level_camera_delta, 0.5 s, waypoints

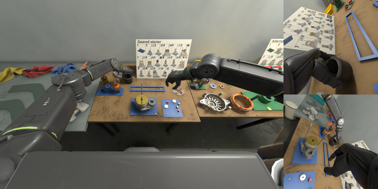R 159 406 325, 0 100 0, -82 0 57, 12, tips 12 22 105, 13 57 106, 6 36 62, -8 34 55, -18 33 50. L -118 568 558, -9 98 15, -86 0 -50, 71, tips 13 0 105, 20 -84 106, 5 -82 105, -8 -34 53, -18 -33 48. Base. Head 0 56. Camera 624, 0 83 56, 100 0 0

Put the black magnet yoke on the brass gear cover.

R500501501500500500501t500500500i500500500m500500500r500500500l500500499 L501488500500500500485t501468498i499516503m500517499r500500498l501500497 B500500500 E500499
